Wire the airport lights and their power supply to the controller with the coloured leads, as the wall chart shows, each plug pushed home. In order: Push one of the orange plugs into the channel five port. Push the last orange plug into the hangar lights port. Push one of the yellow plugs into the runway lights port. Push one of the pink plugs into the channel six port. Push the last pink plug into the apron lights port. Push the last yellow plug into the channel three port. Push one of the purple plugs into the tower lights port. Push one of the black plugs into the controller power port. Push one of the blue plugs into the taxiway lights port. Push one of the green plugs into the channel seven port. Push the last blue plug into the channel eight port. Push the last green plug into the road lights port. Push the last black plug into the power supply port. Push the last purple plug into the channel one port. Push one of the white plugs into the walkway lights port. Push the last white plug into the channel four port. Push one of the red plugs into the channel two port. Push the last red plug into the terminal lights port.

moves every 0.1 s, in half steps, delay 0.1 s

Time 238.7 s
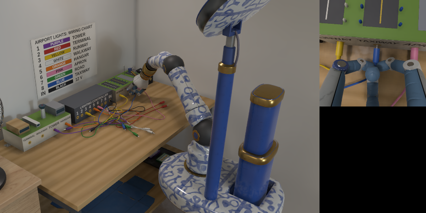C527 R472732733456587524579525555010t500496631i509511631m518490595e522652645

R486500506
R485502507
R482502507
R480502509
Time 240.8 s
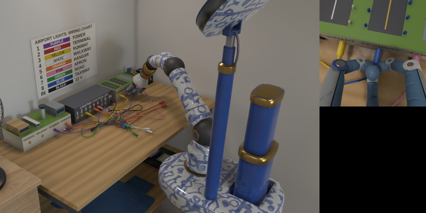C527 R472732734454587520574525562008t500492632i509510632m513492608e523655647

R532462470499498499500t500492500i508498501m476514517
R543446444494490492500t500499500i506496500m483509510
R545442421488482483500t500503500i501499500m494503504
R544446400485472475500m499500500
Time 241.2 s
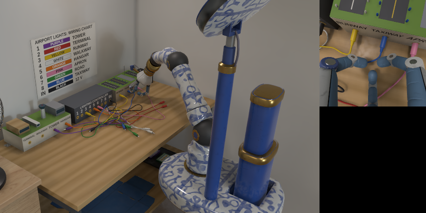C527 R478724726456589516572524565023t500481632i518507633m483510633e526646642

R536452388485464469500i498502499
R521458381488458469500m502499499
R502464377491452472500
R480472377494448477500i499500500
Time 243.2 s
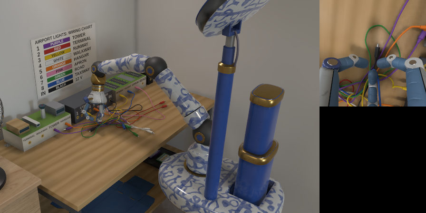C527 R433726646494596472443520580019t500482633i515509632m485509633e503645620

hold
R500500500
Rm508496502
Rm509495499
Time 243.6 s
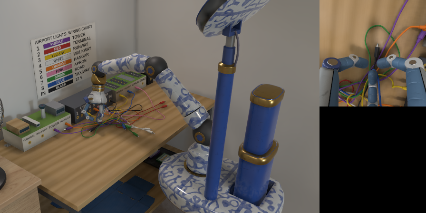C527 R433726646493596472443519580019t500482633i515509632m485509633e503645620

Rm513493490
Rm513493489
Rm512493488
Rm510494487
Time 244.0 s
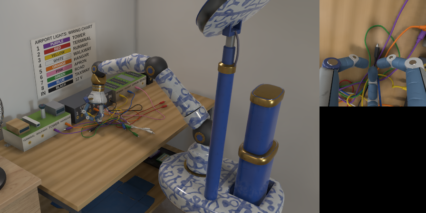C527 R433726646493596472443519580009t500482633i515509632m499501625e503645620

Rm510494487
Rm509495486
Rm508496486
Rm507496486
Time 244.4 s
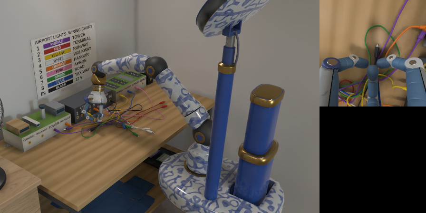C527 R433726646493596472443519580015t500482633i515509632m510494610e503645620

Rm506496488
Rm505497491
Rm503498495
hold
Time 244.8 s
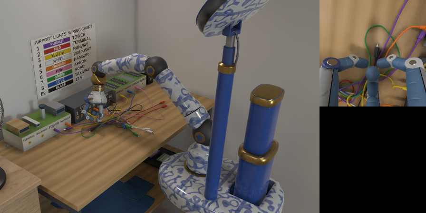C527 R433726646493596472443519580020t500482633i515509632m517490597e503645620

hold
R494506492499502501500
R488516483499506501500
R484524476497510500500
R483526472496512501500
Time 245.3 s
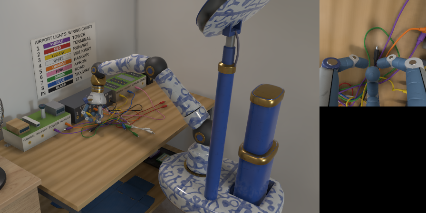C527 R432727644492596472445519581021t500482633i515509632m518490595e503645620

R485526475497512503500
R488526480499508501500
R493524487499506501500
R497522494
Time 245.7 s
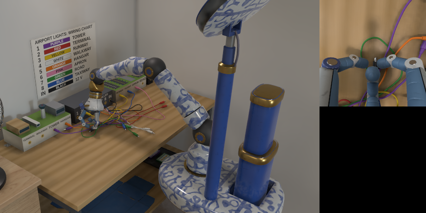C527 R429733639489595471451521585021t500482633i515509632m518490595e501646619

hold
R500504500
hold
hold
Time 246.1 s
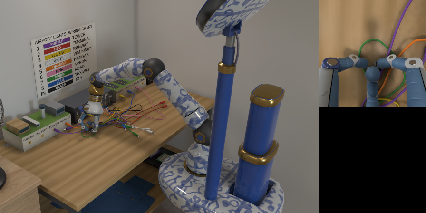C527 R428736638488595470452521585021t500482633i515509632m518490595e501646619

hold
R500500500
R500504500
hold
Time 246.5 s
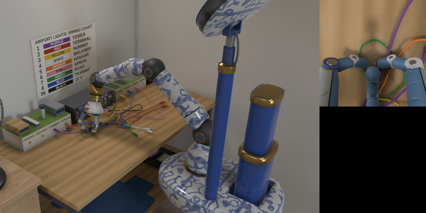C527 R428736638488595470452521585021t500482633i515509632m518490595e501646619

R500504500
hold
R500504500
R500504500
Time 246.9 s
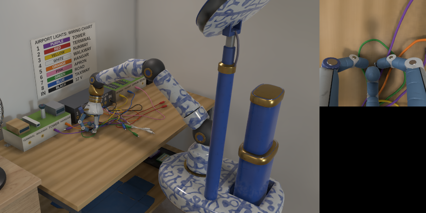C527 R428737638488595470452521585021t500482633i515509632m518490595e500647619

R500504500
hold
R500502500
R500504500
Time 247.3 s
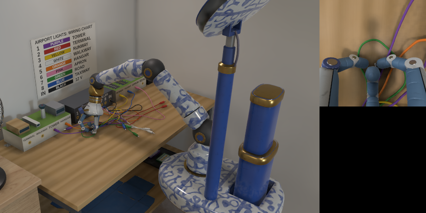C527 R428738638488595470452521585021t500482633i515509632m518490595e500647619

hold
R500500500
hold
hold
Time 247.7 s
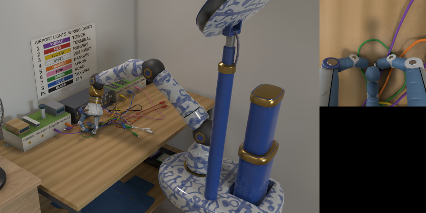C527 R428738638488595470452521585021t500482633i515509632m518490595e500647619

hold
hold
hold
R500498500
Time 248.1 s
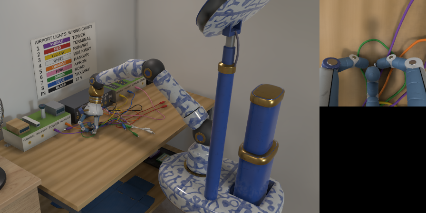C527 R428738638488595470452521585021t500482633i515509632m518490595e500647619

R501496501
R506498508
R507500515
R507500518
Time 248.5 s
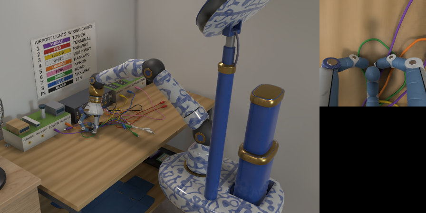C527 R428738639488595470452521585021t500482633i515509632m518490595e500647619

R507500518
R504500513
hold
hold
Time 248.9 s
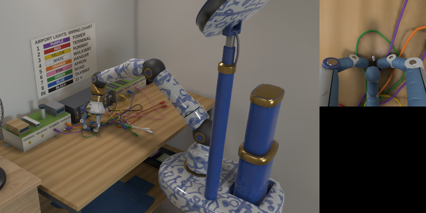C527 R430738642488595470452521585021t500482633i515509632m518490595e501648621

hold
hold
hold
Rt500502502i498499501
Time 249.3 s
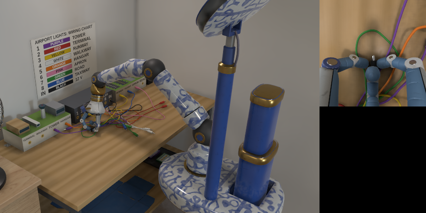C527 R430738643488595470452521585021t500482633i515509632m518490595e501648621

Ri497498498
Rt500505499i496498498
Rt500506497i496498497
Rt500506497
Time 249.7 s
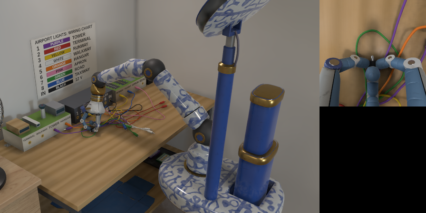C527 R430738642488595470452521585018t500485634i513507632m518490595e501648621

Rt500506497i496498498
Rt500506497
Ri497496497
hold
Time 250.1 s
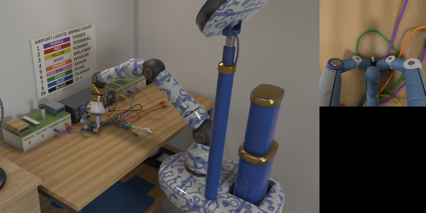C527 R430738642488595470452521585016t500488633i512509632m518490595e501648621

Rt500504498
hold
hold
hold
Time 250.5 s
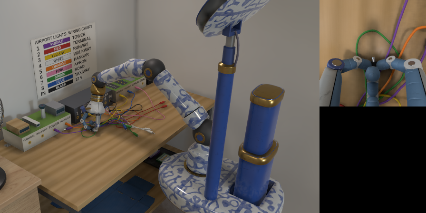C527 R430738642488595470452521585016t500489633i512510632m518490595e501648621

R497494492500498500500
R491490480
R484488471500496500500
R482490464501496499500
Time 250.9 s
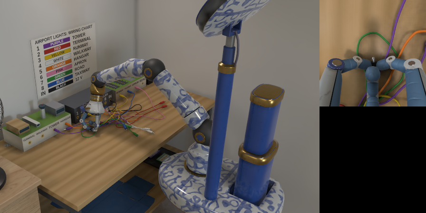C527 R429737641489595470451521585016t500489633i512510632m518490595e501647620

R479492455501496499500
R479496452500496500500
R478498451
R478498451500498500500
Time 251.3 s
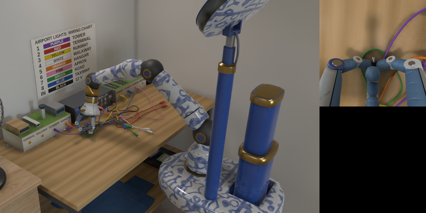C527 R425735632490595471449520583016t500489633i512510632m518490595e499647616

R479498449500498500500
R481498451500496500500
R479498452
R479498452499498501500
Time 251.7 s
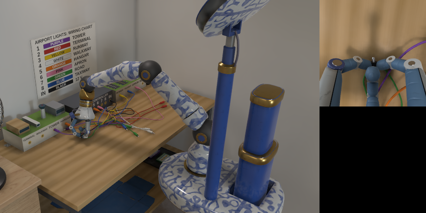C527 R420735622491595470447521583016t500489633i512510632m518490595e497647612

R482500458499498501500
R485498463
R487498471500498500500
R490498479
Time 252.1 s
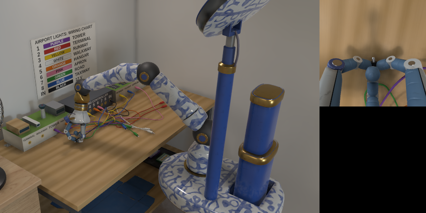C527 R416735613491595470446521582016t500489633i512510632m518490595e495647608

R494500489
R499500496
hold
hold
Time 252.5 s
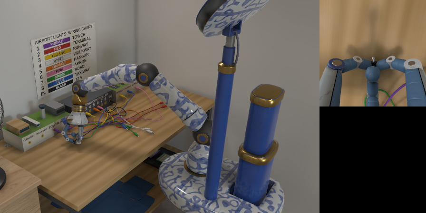C527 R415735610491595470446521581016t500489633i512510632m518490595e494647607

hold
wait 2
R500500500
R500500497
R497500489500498500500
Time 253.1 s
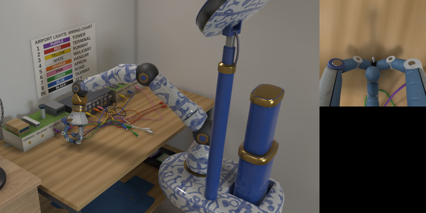C527 R415735610491595470446521581016t500489633i512510632m518490595e494647607

R494500477
R491502466500496500500
R489502456500494500500
R488502452500494500500
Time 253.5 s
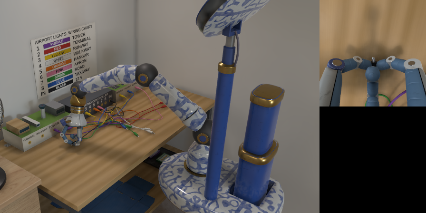C527 R414735606491595470444521580016t500489633i512510632m518490595e493647605

R488502449500494500500
R488504449500494500500
R488502449500494500500
R488502449500494500500
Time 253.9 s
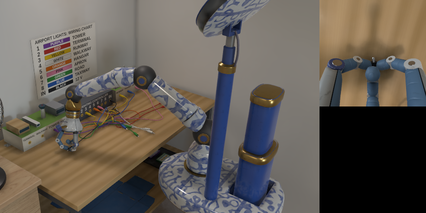C527 R411736596493595469441521578016t500489633i512510632m518490595e491648601

R488502449500494500500
R489502451500494500500
R489502454500494500500
R489502459
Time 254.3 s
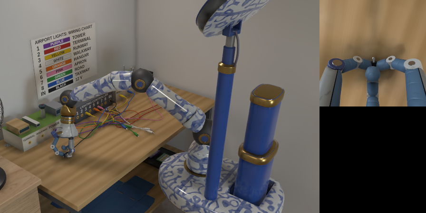C527 R409736585495595469437521575016t500489633i512510632m518490595e489650596

R491502466499496501500
R492500473
R495500479500498500500
hold
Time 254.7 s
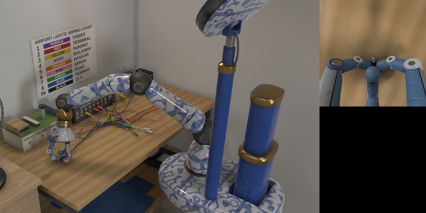C527 R407737578495595469435521573016t500489633i512510632m518490595e487652593

R500500497
hold
hold
hold
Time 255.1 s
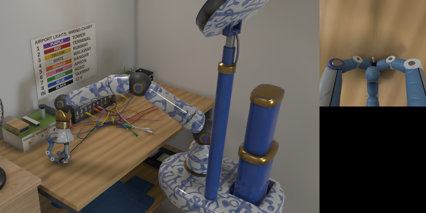C527 R406737576495595469435521573016t500489633i512510632m518490595e487652592

Rt500502499i498497498
R501496501500498500500t500501500i500499500
R509478508500496500500t500499500i501500500m499500500
R520460517503492500500t500498500i501501500m499501501
R544452535504482499500t500497500i502501500m498501501
R565452551507474498500t500497500i503501500m496502504
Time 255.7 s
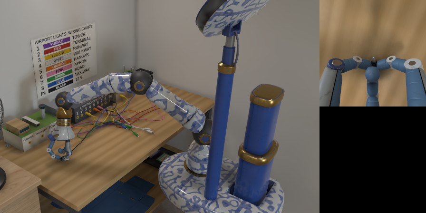C527 R408733578496595469433520571016t500488633i513510632m517490595e489649593

R579458568507468498500t500495500i506502500m485509520
R583466575507464498500i504500500m481511526
R582476585504464499500i502499501m477513528
R581482589503464497500i499498501m482510517
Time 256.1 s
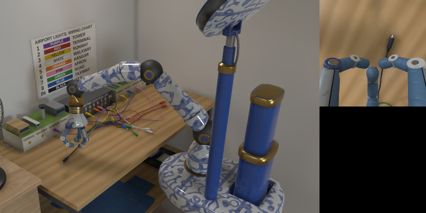C527 R424724591502597474419517556015t500483633i517511632m507496611e499639597

R577488593503464497500i497498501m486508512
R574494594501464499500m491505507
R574498596501464499500
R571500599500464497500
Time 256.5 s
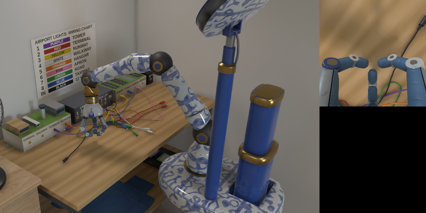C527 R440722610509597477408516534017t500482633i516509633m488507630e508633604

R565504602499466499500m498501501
R557508605497470497500
R547512607497474497500
R537518605496478496500
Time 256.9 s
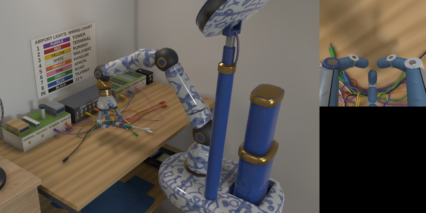C527 R454722631514597478402517511019t500482633i515509633m485508632e513632611

R530518596496482496500
R525516583496486496500
R518514565497490497500
R512510551499492499500
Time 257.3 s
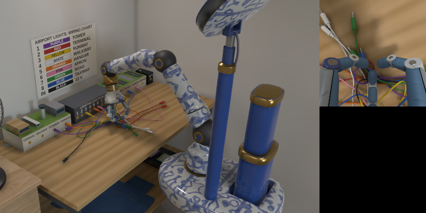C527 R461725650520595477402520497019t500482633i515509633m485508632e512639622

R508506530
hold
hold
hold
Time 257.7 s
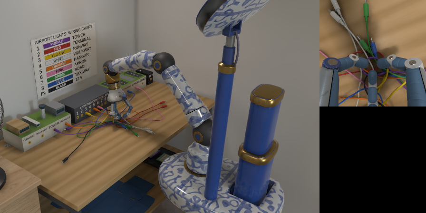C527 R463727657522595477402521494019t500482633i515509633m485508632e511642626

hold
Rm508496502
Rm509495499
Rm513493490
Rm513493489
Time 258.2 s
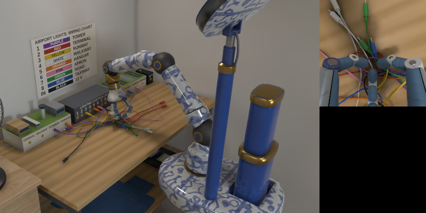C527 R463727657522595477402521494016t500482633i515509633m489506634e511642625

Rm512493489
Rm510494488
Rm510494487
Rm509495487
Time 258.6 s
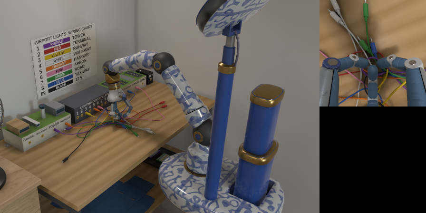C527 R463727657522595477402521494010t500482633i515509633m504498621e511642625

Rm508496486
Rm507496486
Rm506496487
Rm504497491
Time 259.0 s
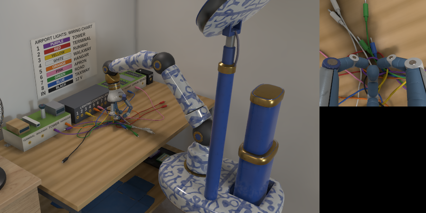C527 R463727657522595477402521494018t500482633i515509633m513493604e511642625

R501500499m502499497
R507502490500508500500m501499498
R512506479500516500500
R519510469500522500500
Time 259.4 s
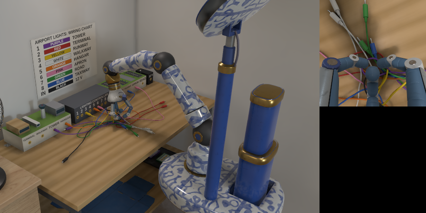C527 R463727656521595477402521496021t500482633i515509633m517490597e511641625

R522512463500526500500m501500499
R525512460500528500500
R523512461500526500500
R518518470500520500500
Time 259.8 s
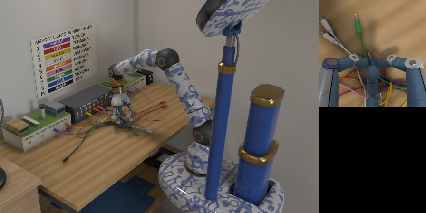C527 R467730649516595474403520513021t500482633i515509633m518490596e516636621

R511524480499514499500
R507524490499508499500
R503520497
R501512499
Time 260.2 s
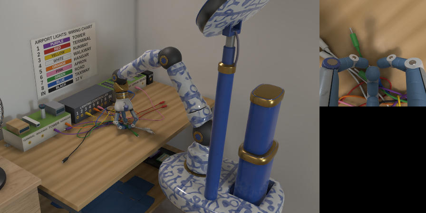C527 R470734644514595472405521524021t500482633i515509633m518490595e517634620

hold
hold
hold
R499502501
R499504501
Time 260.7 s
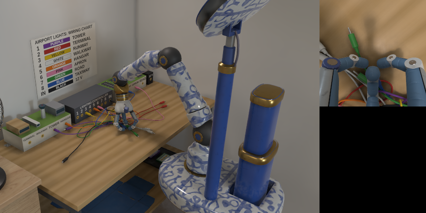C527 R470736644514595471405521524021t500482633i515509633m518490595e517634620

R500504500
R500504500
hold
R500502500
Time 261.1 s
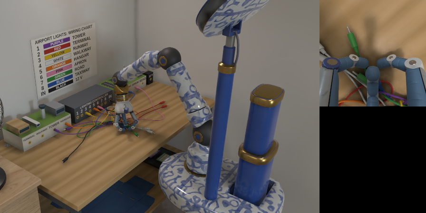C527 R470737644514595471405521524021t500482633i515509633m518490595e516635620

R500502500
R500504500
hold
R501502499
